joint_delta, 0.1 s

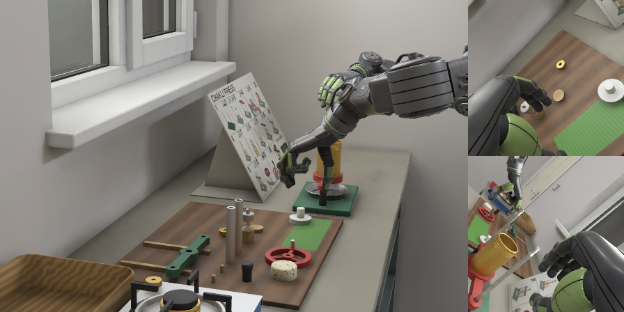R joints 52 27 -34 69 111 -78 -80, 548 -78 207, 11 58 -81, -15 81 56, 30, tips 15 25 124, 21 69 126, 4 69 125, -12 70 122, -28 72 109. L joints 100 89 -118 136 41 -61 72, 377 341 136, 0 0 -100, -98 -18 0, 62, tips 15 -8 125, 24 -85 125, 7 -85 125, -10 -41 66, -21 -39 59. Torso joints 408. Base. Camera -394 1657 588, 57 -78 -25, -80 -60 2

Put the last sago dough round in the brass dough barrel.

R501500500499500500499501t500500500m500500500r500500500l500500500 L469605501465500579409501t500500500i500500500m500500500r500500500l499500499 B500500500
